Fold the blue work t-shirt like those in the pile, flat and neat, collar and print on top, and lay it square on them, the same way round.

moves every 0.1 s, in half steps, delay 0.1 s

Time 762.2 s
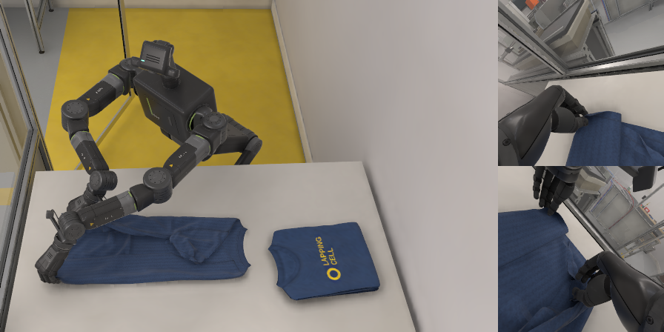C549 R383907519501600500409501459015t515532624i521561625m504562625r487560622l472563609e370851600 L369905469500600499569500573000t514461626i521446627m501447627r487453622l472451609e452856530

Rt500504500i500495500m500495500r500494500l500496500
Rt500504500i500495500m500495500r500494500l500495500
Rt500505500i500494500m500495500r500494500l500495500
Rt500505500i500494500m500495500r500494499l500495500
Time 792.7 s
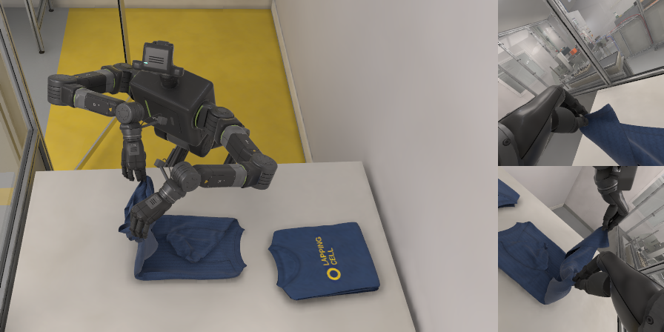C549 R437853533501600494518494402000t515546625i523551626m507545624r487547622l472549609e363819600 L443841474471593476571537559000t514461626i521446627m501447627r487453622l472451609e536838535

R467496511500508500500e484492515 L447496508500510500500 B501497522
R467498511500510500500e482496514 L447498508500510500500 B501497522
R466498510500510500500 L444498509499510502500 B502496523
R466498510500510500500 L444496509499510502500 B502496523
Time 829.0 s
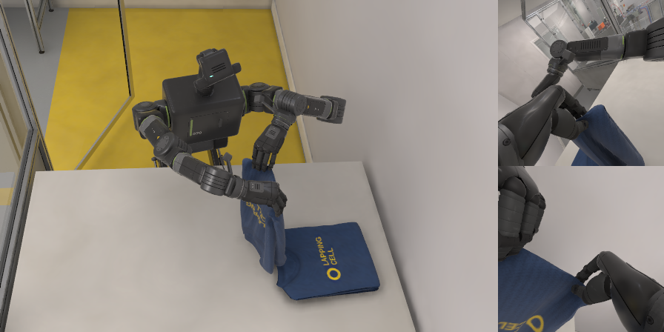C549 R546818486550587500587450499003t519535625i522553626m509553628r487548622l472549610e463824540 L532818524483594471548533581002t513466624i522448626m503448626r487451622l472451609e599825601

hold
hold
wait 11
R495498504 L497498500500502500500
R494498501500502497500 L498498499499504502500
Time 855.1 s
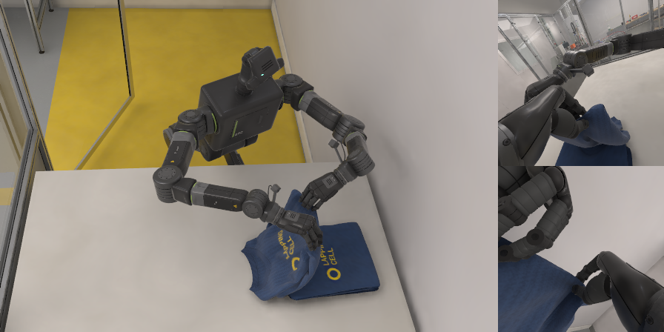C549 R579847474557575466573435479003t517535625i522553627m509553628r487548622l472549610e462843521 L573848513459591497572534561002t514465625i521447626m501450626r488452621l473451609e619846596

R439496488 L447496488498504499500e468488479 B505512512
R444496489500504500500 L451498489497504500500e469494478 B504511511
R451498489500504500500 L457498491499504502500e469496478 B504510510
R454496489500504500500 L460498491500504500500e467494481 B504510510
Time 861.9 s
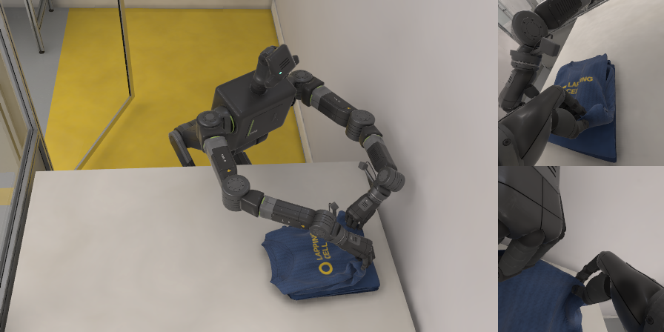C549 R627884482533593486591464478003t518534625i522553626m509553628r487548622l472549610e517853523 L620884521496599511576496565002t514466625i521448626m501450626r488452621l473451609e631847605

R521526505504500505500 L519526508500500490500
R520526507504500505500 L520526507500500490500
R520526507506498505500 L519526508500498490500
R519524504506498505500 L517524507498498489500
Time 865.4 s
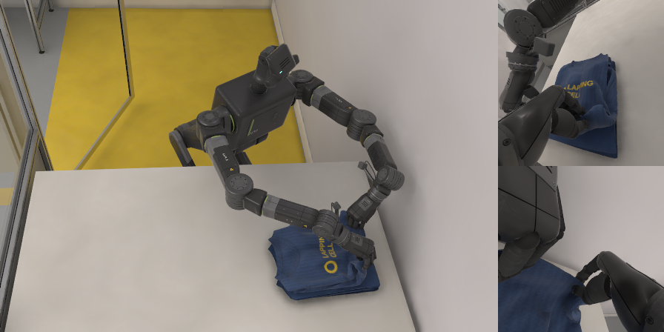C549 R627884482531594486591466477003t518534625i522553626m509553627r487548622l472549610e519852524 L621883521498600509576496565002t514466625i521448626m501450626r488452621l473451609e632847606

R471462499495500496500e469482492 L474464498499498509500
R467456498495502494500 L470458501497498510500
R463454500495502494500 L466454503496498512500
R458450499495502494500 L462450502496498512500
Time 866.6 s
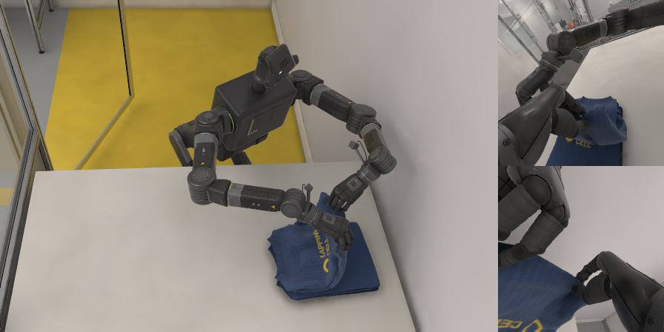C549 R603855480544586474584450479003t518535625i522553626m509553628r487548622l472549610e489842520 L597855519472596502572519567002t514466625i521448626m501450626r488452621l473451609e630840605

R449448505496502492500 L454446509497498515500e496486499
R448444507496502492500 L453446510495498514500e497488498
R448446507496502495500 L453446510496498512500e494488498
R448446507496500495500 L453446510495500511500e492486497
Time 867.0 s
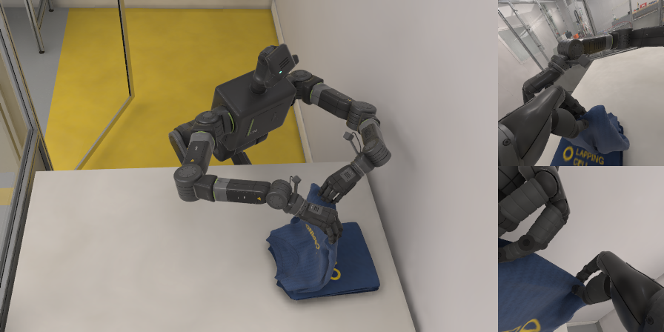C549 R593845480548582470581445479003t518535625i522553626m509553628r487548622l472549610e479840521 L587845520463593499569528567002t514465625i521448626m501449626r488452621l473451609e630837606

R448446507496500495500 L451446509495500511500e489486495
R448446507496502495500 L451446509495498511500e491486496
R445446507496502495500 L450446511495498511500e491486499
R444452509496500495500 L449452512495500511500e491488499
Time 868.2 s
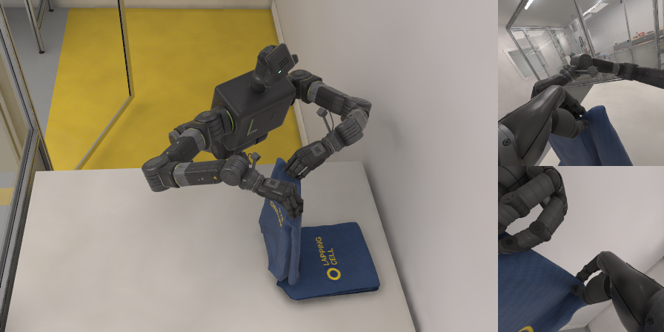C549 R560822485555576465575437481003t518535625i522553626m509553628r487548622l472549610e454840529 L556821525448585495564543563001t514465625i521448626m501449626r488452621l473451609e623829604

R469486509 L472488512500502503500
R477490508 L479490509
R484492505 L484492508499500502500
R492494504 L491494506
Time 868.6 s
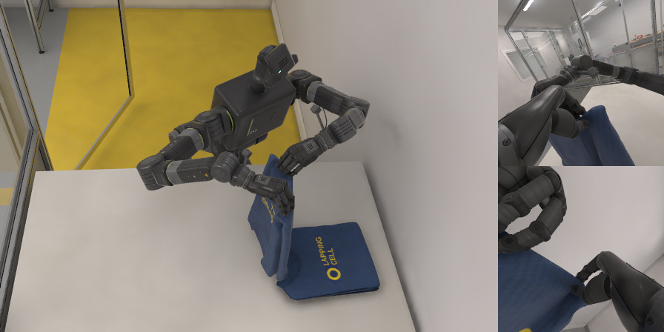C549 R554820486556575465574436481003t518535625i522553626m509553628r487548622l472549610e449841531 L550819526447585496565544563001t514465625i521448626m501449626r488452621l473451609e621828603

hold
hold
hold
hold
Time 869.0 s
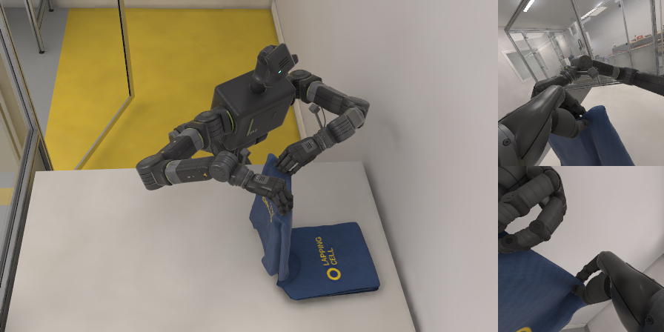C549 R553820486556575465575436481003t518535625i522553626m509553628r487548622l472549610e449841532 L549819526446584496564544562001t514465625i521448626m501449626r488452621l473451609e621828603

L501498506
R505498504 L505498506 B500499499
R511498505 L510498507 B499498498
R515498506498498499500 L513496507e507496507 B499497496
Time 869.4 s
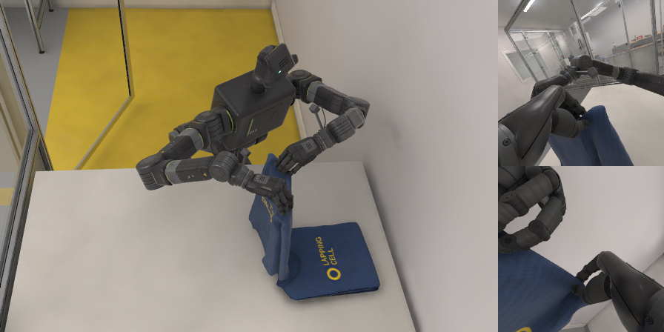C549 R553820486556575465575436481003t518535625i522553626m509553628r487548622l472549610e449841532 L550819526446584496564544562001t514465625i521448626m501449626r488452621l473451609e621828603

R519496508 L516496509500498500500 B499496495
R526496509500498500500e514490495 L522496511500496500500 B498495494
R535496510500496500500 L529498511500496500500 B498494493
R538496513 L532498513500496500500 B498493491
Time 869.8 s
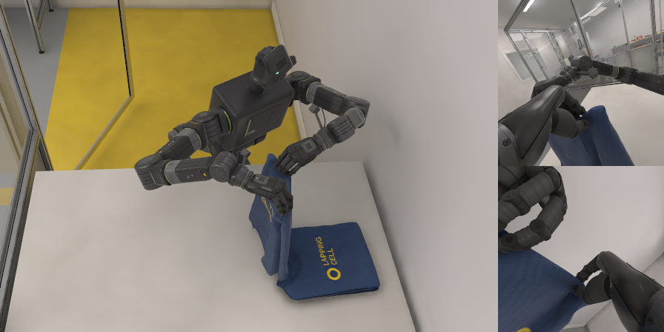C549 R553820486556575465575436481003t518535625i522553626m509553628r487548622l472549610e448841531 L549819526446584496565544562001t514465625i521448626m501449626r488452621l473451609e621827603

R542498513500496500500 L537498514500496500500 B497492490
R547498514500494500500 L541498515500494500500 B497491489
R550496516498494499500 L543496519500494500500 B497491488
R555496515498494499500 L549496518500494500500 B496490486
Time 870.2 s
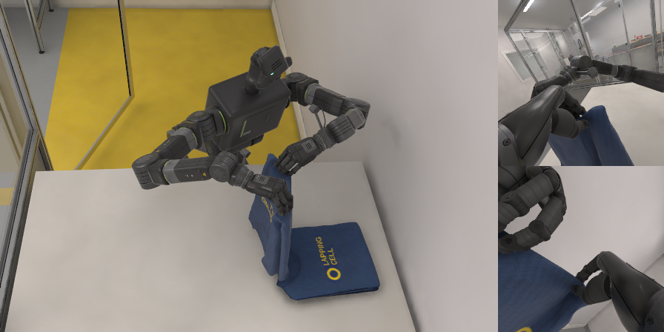C549 R553820486556575466575436481003t518535625i522553626m509553628r487548622l472549610e446838530 L549819526447584495564544562001t514465625i521448626m501449626r488452621l473451609e622829602

R561498517500494500500 L553498519500494500500 B496489485
R562496520500494500500e543484484 L552496520500494500500e533504526 B496488485
R568496519498494499500e545482486 L556498521500492500500e537502531 B495487484
R572496520498492499500e551484485 L561498522500492500500e537504531 B495486483
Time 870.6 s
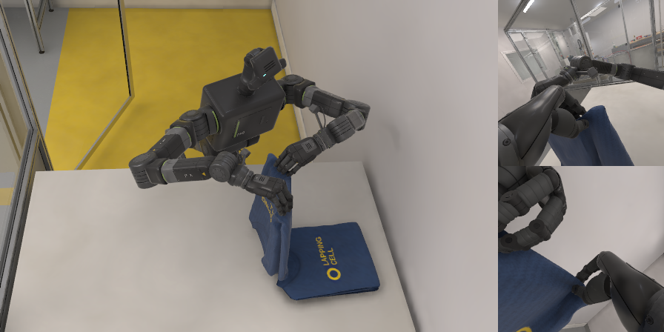C549 R553820486556576465575436481003t518535625i522553626m509553628r487548622l472549610e444836529 L549819526446584496565544562001t514465625i521448626m501449626r488452621l473451609e622830601

R572496523498492499500e555486483 L562496523500492500500e537508531 B495486482
R578498522500492500500e557488482 L568498522502492501500e539508535 B495486481
R580498523500492500500e562488483 L570496523502492501500 B495486481
R581498524500492500500e562486486 L568498525500492500500 B495485481
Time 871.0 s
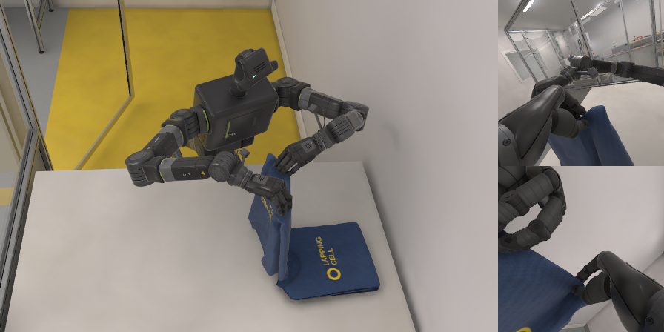C549 R553820486556575465575436481003t518535625i522553626m509553628r487548622l472549610e441833528 L549819526446584496564544562001t514465625i521448626m501449626r488452621l473451609e621831600

R581496524498492499500e561488487 L571498524500490500500 B494484481
R582496523498492499500e568486488 L571498524500490500500 B494484480
R584496524498490499500e570488489 L571496524500490500500 B494484480
R586498525498490499500 L571498524500492500500 B495484480
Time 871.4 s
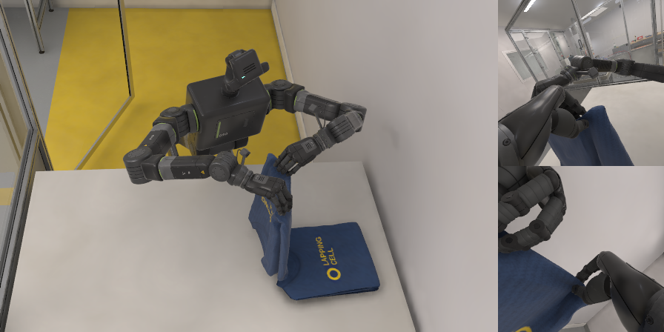C549 R552820486556575465575436481003t518535625i522553626m509553628r487548622l472549610e439830528 L549819526446584496564544562001t514465625i521448626m501449626r488452621l473451609e619833600

R584498524498492499500 L573498526500492500500 B495484480
R585498522500492500500 L573498526500492500500 B494484479
R582498523500492500500 L571496524500490500500 B494485480
R578496525498492499500 L568496525500490500500 B495485481
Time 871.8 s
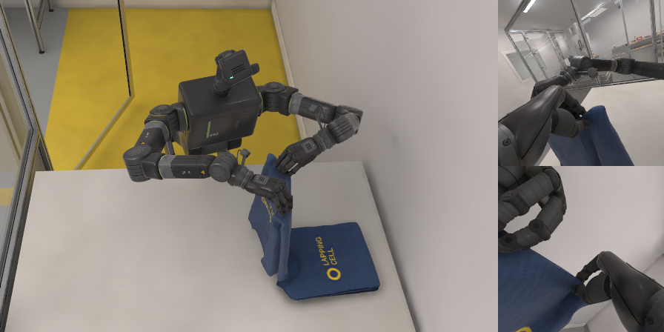C549 R553820486555576465575436481003t518535625i522553626m509553628r487548622l472549610e439828529 L549819526446584496564545562001t514465625i521448626m501449626r488452621l473451609e616835600

R581496524498492499500e572496500 L570498523500490500500e527508537 B495485481
R579498520500492497500e573496501 L566500521501492498500e525502538 B494485481
R575496520500492497500e573496501 L562498523501492498500 B494485481
R571496522498492499500 L560494523500492500500 B495486482
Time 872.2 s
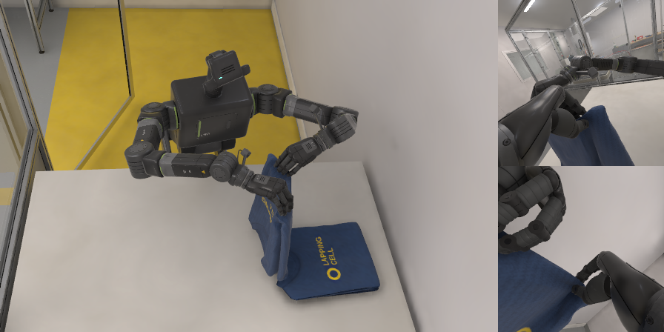C549 R553820486556575465575436481003t518535625i522553626m509553628r487548622l472549610e440827532 L549820526446584496564544562001t514465625i521448626m501449626r488452621l473451609e612837600

R566498521500492500500 L556496521500492500500 B496487483
R568500519500492500500 L559498518500492500500 B496487484
R563498516498494499500 L554498517500494500500 B496488485
R555496515498494499500 L547498517500494500500 B496489485
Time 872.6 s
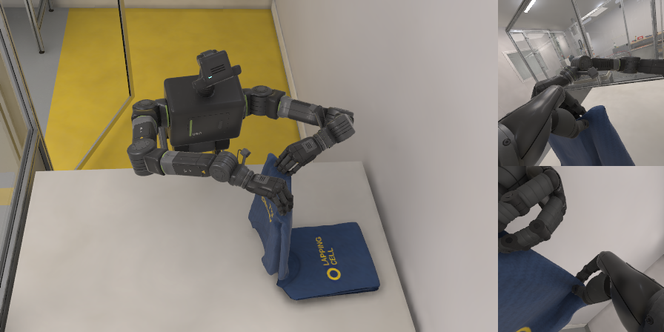C549 R553820486556576466575436481003t518535625i522553626m509553628r487548622l472549610e441827535 L549819526446584495564545563001t514465625i521448626m501449626r488452621l473451609e608838600

R552494518498494499500 L544496517500494500500 B496490486
R548496515 L540496517501494498500 B496490488
R544498514498496499500 L537496514501494498500 B497491489
R538498513500496500500 L532496513e509498519 B497492490
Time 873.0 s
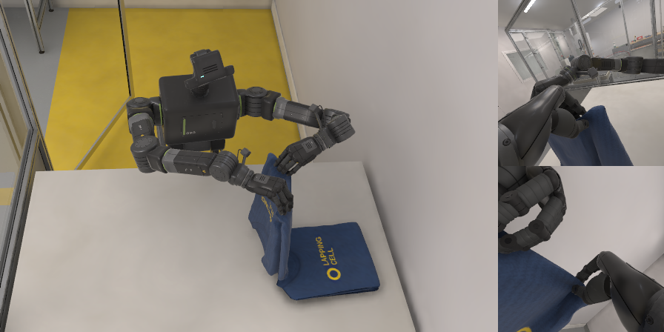C549 R553820486556575465575436481003t518535625i522553626m509553628r487548622l472549610e443828539 L549819526446584496564544563001t514465625i521448626m501449626r488452621l473451609e604840599

R535498510501496498500 L529498511500496500500 B498493491
R529496511500496497500 L525498510 B498494493
R524500508 L521500508500496500500 B498495494
R518498506500498500500 L515498506 B499496495
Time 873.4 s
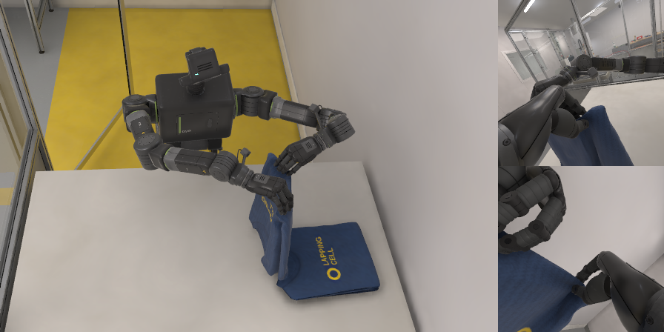C549 R553820486556575466574436481003t518535625i522553626m509553628r487548622l472549610e446828542 L549819526446584496564544562001t514465625i521448626m501449626r488452621l473451609e602840600

R513496507 L510496507500498500500 B499497496
R505496504 L506496505
R500496503498500499500 B500500499
hold
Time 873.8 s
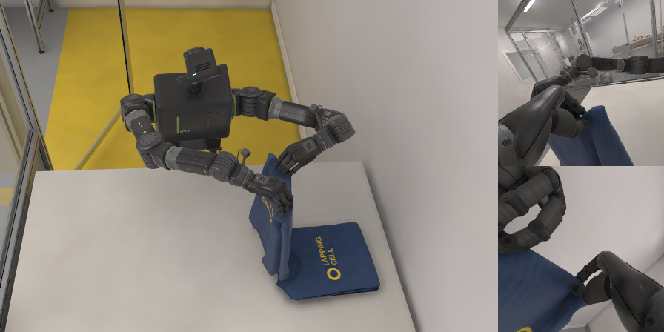C549 R553820486556576466575436481003t518535625i522553626m509553628r487548622l472549610e447829544 L550819526446584496564544562001t514465625i521448626m501449626r488452621l473451609e600840600

hold
R496498502
hold
hold
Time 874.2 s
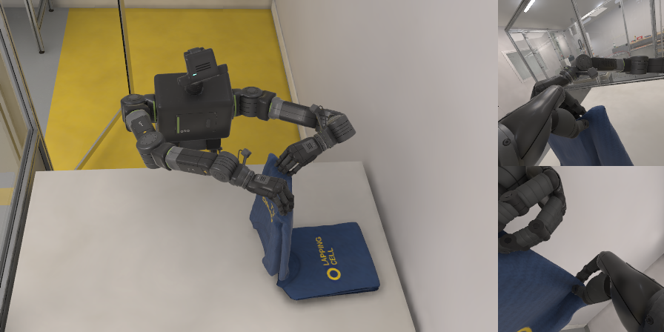C549 R554820486556575465574436481003t518535625i522553626m509553628r487548622l472549610e447829544 L550819526446584496564544562001t514465625i521448626m501449626r488452621l473451609e600840599

hold
hold
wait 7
R494502505500500500500 L495504504
R490510507499500502500 L492510504500502500500
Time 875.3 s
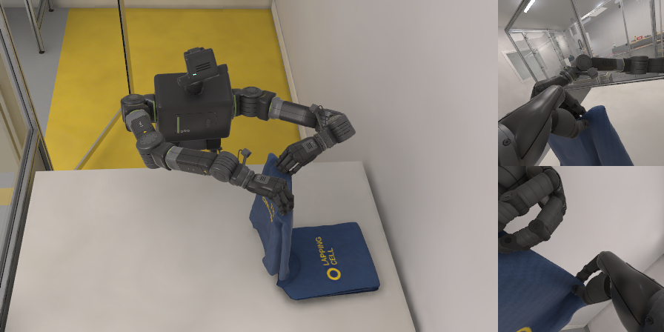C549 R554820486556575465574436481003t518535625i522553626m509553628r487548622l472549610e447829544 L550819526446584496564544562001t514465625i521448626m501449626r488452621l473451609e600840599

R487518508500500503500 L488518506
R483522510499500504500e477502491 L483522507502502501500
R477526511499498504500e468502489 L477526508502504501500
R471526513498498506500 L473528507502504501500
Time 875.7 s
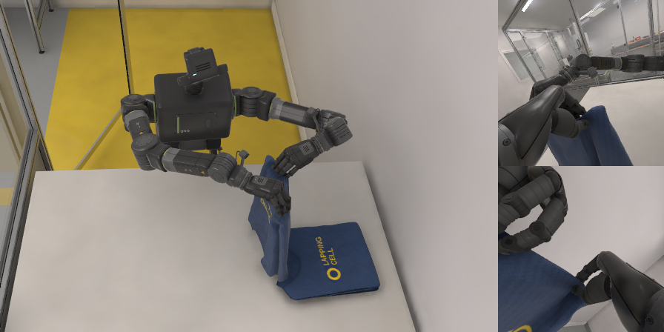C549 R551824487554577465576438482003t518535625i522553626m509553628r487548622l472549610e443829542 L547824527446584497565544562001t514465625i521448626m501449626r488452621l473451609e601842600

R460522511500498507500 L464524509503506500500
R454518509500498510500 L455520507503506500500
R445510507500498510500 L445512507502508501500
R440508508500498510500 L438508507502508501500
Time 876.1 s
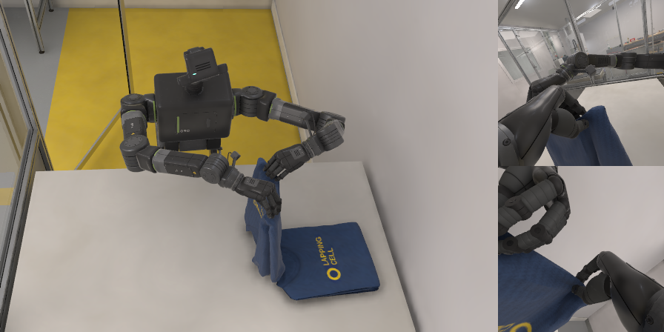C549 R544829489550579466580442483003t518535625i522553626m509553628r487548622l472549610e434829540 L540829528446584501568543559001t514465625i521448626m501449626r488452621l473451609e602845600

R435506507502498511500 L435506507502508501500
R435506507502496511500 L434508506500508500500e490500480
R438508507502496511500e455500497 L436510506500506500500e490498483
R439510505502496511500e457500498 L439512505500506500500e488498482
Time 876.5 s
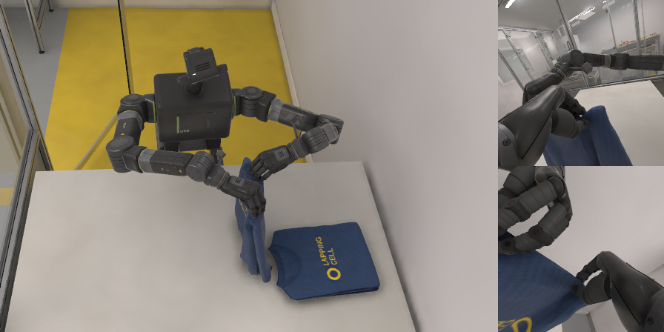C549 R531831490545583467584448484003t518535625i522553626m509553628r487548622l472549610e424830539 L528831529445584504571543556001t514465625i521448626m501449626r488452621l473451609e600846597

R440510504500496510500e458502499 L439512505501504498500
R442514505503496510500e461506499 L440516504501504498500
R443518503503496510500 L440516504501504498500
R444516502502496511500 L443518501503504500500
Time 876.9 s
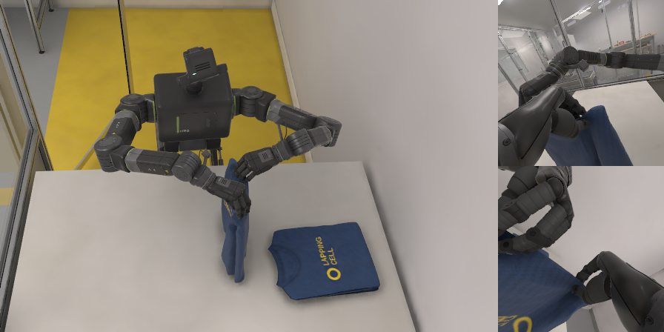C549 R520834491540586469588454485003t518535625i522553626m509553628r487548622l472549610e414830539 L516834530446584507573542554001t514465625i521448626m501449626r488453621l473451609e598845593

R450514501500496510500 L447516501501504498500
R454512502501498508500 L454514502
R462512502503498507500 L460510503500502500500
R469510502501498506500 L469510502500502500500
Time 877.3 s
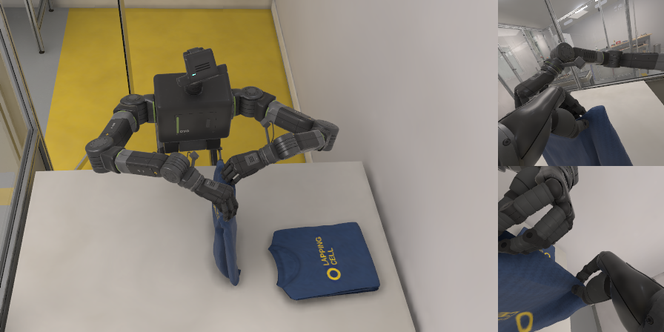C549 R510838490535589470591460487003t518535625i522553626m509552628r487548622l472549610e407832539 L507838530447585509575541552001t514465625i521448626m501449626r488453621l473451609e595846588

R476508502 L476508502
R483504503500500503500 L482504502500502500500
R489500502
L496500502
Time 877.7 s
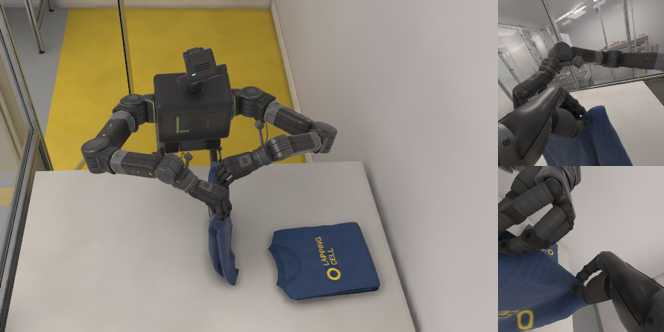C549 R506840491533590471592462487003t518535625i522553626m509552628r487548622l472549610e404833539 L502839530448585510576541551001t515465625i521448626m501449626r488453621l473451609e593846586

hold
hold
hold
hold
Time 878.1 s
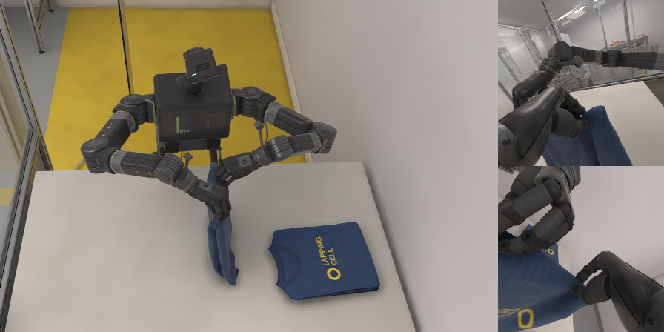C549 R506840491533590471592463487003t518535625i522553626m509552628r487548622l472549610e403833539 L502840530447585510576541551001t515465625i521448626m501449626r488453621l473451609e593847586

hold
R497498500 L497496500
hold
L496498502
L496498502
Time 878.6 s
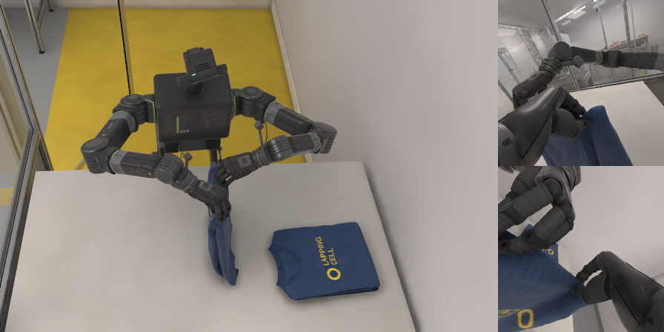C549 R506840490533590471592463487003t518535625i522553626m509552628r487548622l472549610e403833539 L502839530447585510576541551001t515465625i521448626m501449626r488453621l473451609e592846586

hold
hold
hold
R498502503 L499502502501500498500
R498508503499498502500 L498508503
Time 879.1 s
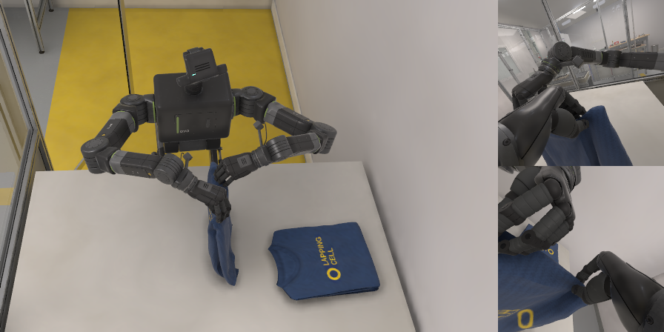C549 R506840490533590471592463487003t518535625i522553626m509552628r487548622l472549610e403833539 L502840530448585510576541551001t515465625i521448626m501449626r488453621l473451609e592846586

R496516502500498503500 L498516503502500497500e500498500
R496520502 L496520502501498496500
R494526501502498504500 L494526501502498494500
R494532501502498504500e496510499 L493532503502500494500
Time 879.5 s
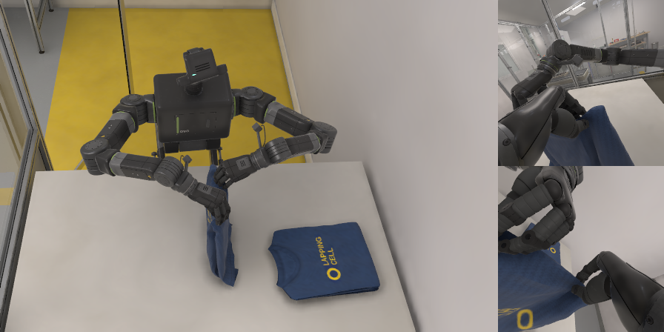C549 R505843490532591472592464488003t518535625i522553626m509552628r487548622l472549610e403835539 L502843530450586510576539552001t514465625i521448626m501450626r488453621l473451609e593846586

R492538501502498504500 L490538503502500494500
R490542500502498504500 L489542502501498491500
R487546501504498505500 L487546501503498490500
R486546499504498505500 L484546501503500490500t505463482
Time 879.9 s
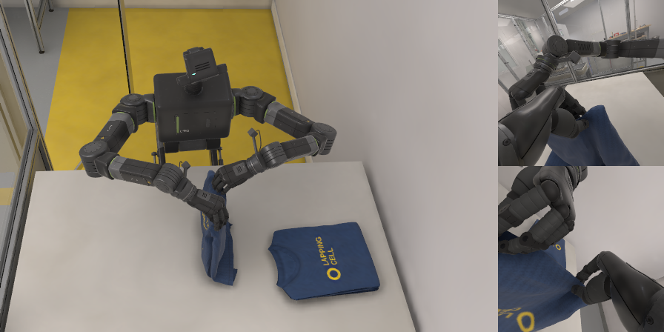C549 R504852490529592474594467489003t518535625i522553626m509552627r487547622l472549610e401837539 L500852530454588511578534553001t514465625i521448626m501450626r488453621l473451609e593848586

R486542499504496505500 L483544500501500491500
R484542498505496506500 L482542502500498490500
R481540499504498508500 L479540502497498490500e493498493
R478542499504498508500 L477540501497500490500e489498487
